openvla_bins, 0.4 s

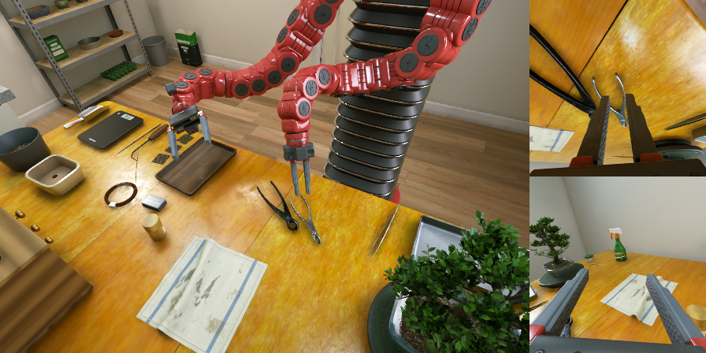R -184 -73 719, 28 72 -63, -91 42 7, 80. L 110 40 841, 13 95 27, 99 -15 6, 22. Camera 679, -7 -70 -71

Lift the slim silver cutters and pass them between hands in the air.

128 128 128 128 128 128 255 136 151 129 127 131 131 69
